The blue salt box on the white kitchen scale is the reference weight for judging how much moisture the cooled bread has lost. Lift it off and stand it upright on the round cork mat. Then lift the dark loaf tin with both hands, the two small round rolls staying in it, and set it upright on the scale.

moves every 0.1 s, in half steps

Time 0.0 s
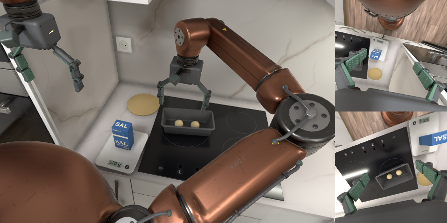C544 R520626388500600500403500523138e571574319 L429589363500600500403500523138e342538357

R500500500500500500460
R493502499500504500460
R483506501499510503460
R468512501496520506460
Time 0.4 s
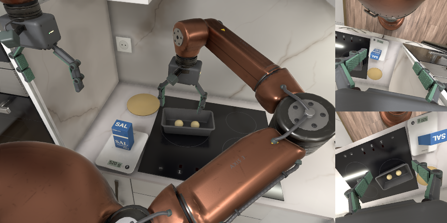C544 R518627388499600500404499527119e570574319 L429589363500600500403500523138e342538357

R455516502495530509460
R447520504495536509468
R443522504493540510500
R441522504494542511500
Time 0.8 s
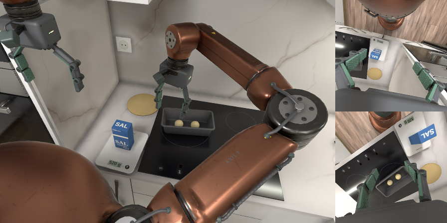C544 R509631389493600497412496548083e568575324 L429589364500600500403500523138e342538357

R441522504494544511500
R443520504494544511500
R443520504494542511500e488502518
R443520504494542511500e491502515
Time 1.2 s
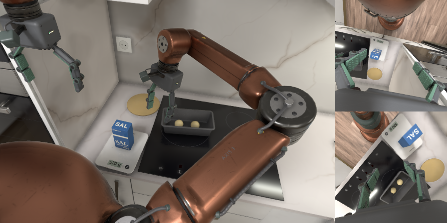C544 R498635390485599496429493570082e566577328 L429589364500600500403500523138e342538357

R445520505494542511500e489502516
R445522505494544511500
R445520505494544511500
R445520505495544513500
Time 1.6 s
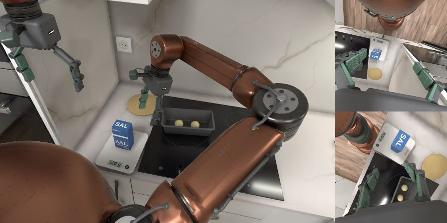C544 R488639391478597497452492587082e564577331 L429589364500600500403500523138e342538357

R444520503495542513500
R446520502494542511500
R447520504494542511500
R448520506494544511500
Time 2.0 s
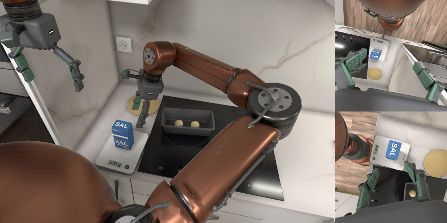C544 R478642391471596500477493597082e563579333 L429589364500600500403500523138e342538357

R445522505494542511500e493500510
R445522505494542511500e491498510
R445520505494542511500e490496511
R447520504494542511500
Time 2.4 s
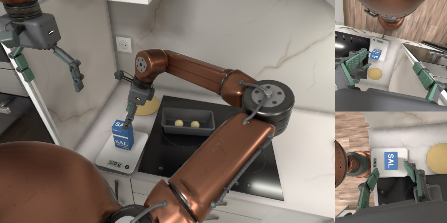C544 R468646392465593505505496600082e561579336 L429589364500600500403500523138e342538357

R451520504494540511500
R460520503495532509500
R470514502497524508500
R481508502500514504500
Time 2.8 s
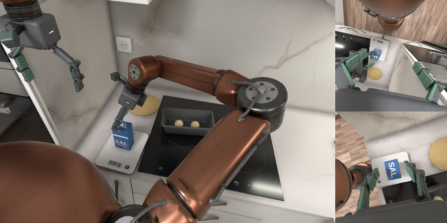C544 R461650393461592510524500597082e559579338 L429589364500600500403500523138e342538357

hold
R497500499500502500500
hold
hold
R500520500
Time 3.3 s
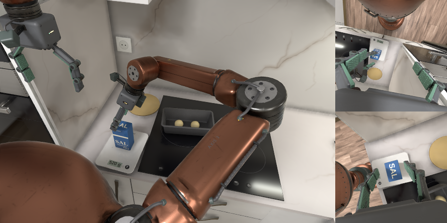C544 R461650393461592510526500597082e558579338 L429589364500600500403500523138e342538357

R500542500
R502566499
R503574501
R501566502e499524512
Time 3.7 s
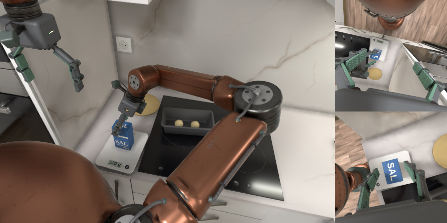C544 R461660393461592510526500597082e558583340 L429589364500600500403500523138e342538357

R500550500
R500528500
hold
hold
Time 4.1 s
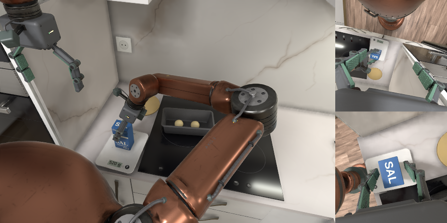C544 R461667393461592510526500597082e558586342 L429589364500600500403500523138e342538357

R500500500500500500462
hold
hold
hold
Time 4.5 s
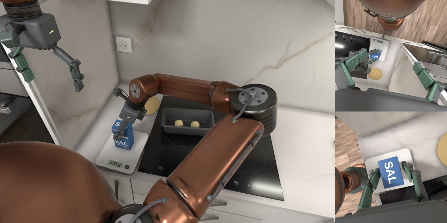C544 R461667393461592510526500597066e558586342 L429589364500600500403500523138e342538357

hold
hold
hold
hold
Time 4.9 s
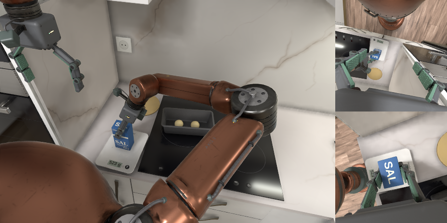C544 R461667393461592510526500597049e558586342 L429589364500600500403500523138e342538357

R502496499500500500493
R502478499500500500504
R500458500
R498444501
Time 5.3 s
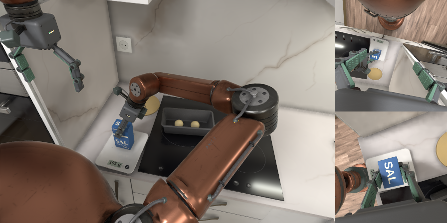C544 R461664393461592510526500597049e558585341 L429589364500600500403500523138e342538357

R499444498
R499462498
hold
hold
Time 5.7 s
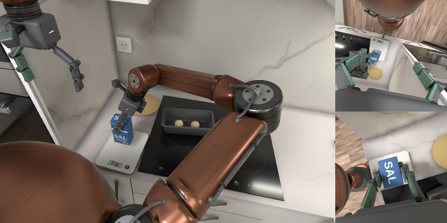C544 R461657393461592510526500597049e558582340 L429589364500600500403500523138e342538357

hold
hold
R504492518500506500500
R510488542500512500500
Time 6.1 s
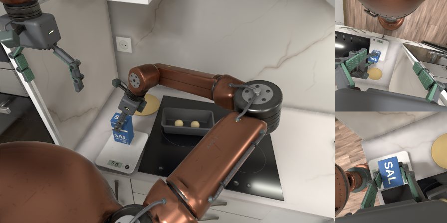C544 R461657395461592511527500596049e558582340 L429589363500600500403500523138e342538357

R515484574500518500500
R519482599500524500500e472498526
R521482617502530499500e467498530
R525484627502534499500e461500535
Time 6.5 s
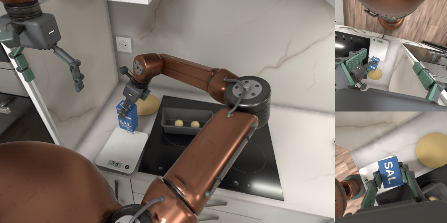C544 R465654413464592516542501591049e554582344 L429589364500600500403500523138e342538357

R526490628502534499500e456506539
R527496630503534501500e451508542
R527502630503534501500 L499500498
R527508630502534499500
